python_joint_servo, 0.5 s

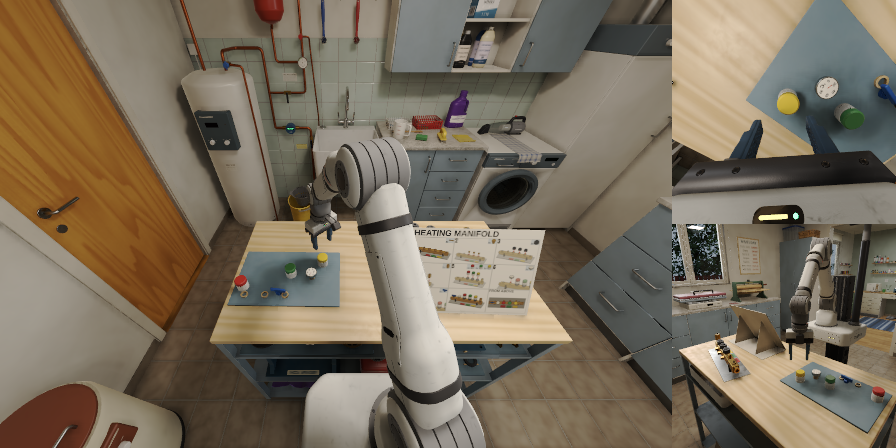R joints -21 38 95 0 47 158, 595 202 131, 1 0 -100, -68 74 0, 58. Torso joints 575. Base. Head 0 42. Camera 7 150 753, 74 0 -67, 0 -100 0
arm.servo_j([-0.363, 0.657, 1.662, -0.005, 0.818, 2.766])
arm.gripper.move(0.058)
torso.move(0.575)
base.move(0.000, 0.000, 0.000)
head.move(0.001, 0.734)

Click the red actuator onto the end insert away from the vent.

arm.servo_j([-0.581, 0.706, 1.614, -0.005, 0.817, 2.790])
